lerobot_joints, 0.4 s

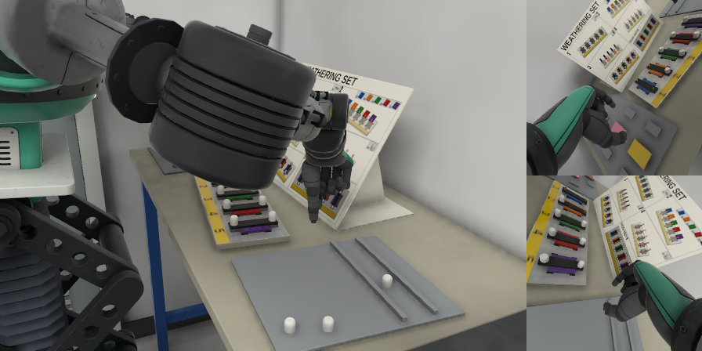R joints 66 65 -81 116 69 -42 1, 447 -146 79, 0 0 -100, 62 78 0, 23, tips 15 20 124, 15 73 126, 7 44 74, -10 40 66, -21 39 60. L joints 89 109 -97 124 98 -42 -22, 371 386 155, 0 0 -100, -86 50 0, 35, tips 15 -12 124, 15 -81 126, 7 -43 74, -10 -40 66, -21 -39 60. Torso joints 260. Base. Camera 65 -768 413, 39 85 -35, 91 -41 0
{"right_j1.pos": 65.5, "right_j2.pos": 64.5, "right_j3.pos": -80.7, "right_j4.pos": 115.8, "right_j5.pos": 69.3, "right_j6.pos": -42.1, "right_j7.pos": 1.0, "right_grip.pos": 24, "right_thumb_x.pos": 15.2, "right_thumb_y.pos": 20.4, "right_thumb_z.pos": 123.9, "right_index_x.pos": 14.8, "right_index_y.pos": 73.3, "right_index_z.pos": 125.5, "right_middle_x.pos": 6.6, "right_middle_y.pos": 43.7, "right_middle_z.pos": 73.7, "right_ring_x.pos": -9.9, "right_ring_y.pos": 39.9, "right_ring_z.pos": 66.1, "right_little_x.pos": -21.3, "right_little_y.pos": 38.8, "right_little_z.pos": 59.5, "left_j1.pos": 89.0, "left_j2.pos": 109.4, "left_j3.pos": -96.9, "left_j4.pos": 124.0, "left_j5.pos": 97.9, "left_j6.pos": -42.1, "left_j7.pos": -22.4, "left_grip.pos": 37, "left_thumb_x.pos": 14.9, "left_thumb_y.pos": -12.2, "left_thumb_z.pos": 124.3, "left_index_x.pos": 15.4, "left_index_y.pos": -81.2, "left_index_z.pos": 125.7, "left_middle_x.pos": 6.6, "left_middle_y.pos": -43.3, "left_middle_z.pos": 73.9, "left_ring_x.pos": -9.8, "left_ring_y.pos": -40.4, "left_ring_z.pos": 65.8, "left_little_x.pos": -21.4, "left_little_y.pos": -38.9, "left_little_z.pos": 59.6, "t1.pos": 260.1, "forward.pos": 0.0, "left.pos": 0.0, "turn_left.pos": 0.0}

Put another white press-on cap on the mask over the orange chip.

{"right_j1.pos": 66.5, "right_j2.pos": 72.3, "right_j3.pos": -80.3, "right_j4.pos": 106.4, "right_j5.pos": 90.9, "right_j6.pos": -39.9, "right_j7.pos": -24.7, "right_grip.pos": 24, "right_thumb_x.pos": 15.3, "right_thumb_y.pos": 20.4, "right_thumb_z.pos": 123.9, "right_index_x.pos": 14.7, "right_index_y.pos": 73.2, "right_index_z.pos": 125.5, "right_middle_x.pos": 6.5, "right_middle_y.pos": 43.7, "right_middle_z.pos": 73.8, "right_ring_x.pos": -10.0, "right_ring_y.pos": 40.0, "right_ring_z.pos": 65.5, "right_little_x.pos": -21.1, "right_little_y.pos": 38.8, "right_little_z.pos": 59.5, "left_j1.pos": 89.0, "left_j2.pos": 109.3, "left_j3.pos": -97.0, "left_j4.pos": 124.0, "left_j5.pos": 97.7, "left_j6.pos": -42.0, "left_j7.pos": -22.3, "left_grip.pos": 37, "left_thumb_x.pos": 15.1, "left_thumb_y.pos": -11.8, "left_thumb_z.pos": 124.3, "left_index_x.pos": 15.5, "left_index_y.pos": -81.2, "left_index_z.pos": 125.7, "left_middle_x.pos": 6.6, "left_middle_y.pos": -43.3, "left_middle_z.pos": 74.0, "left_ring_x.pos": -9.9, "left_ring_y.pos": -39.9, "left_ring_z.pos": 65.2, "left_little_x.pos": -21.2, "left_little_y.pos": -38.9, "left_little_z.pos": 59.6, "t1.pos": 260.8, "forward.pos": -0.1, "left.pos": 0.0, "turn_left.pos": 0.0}
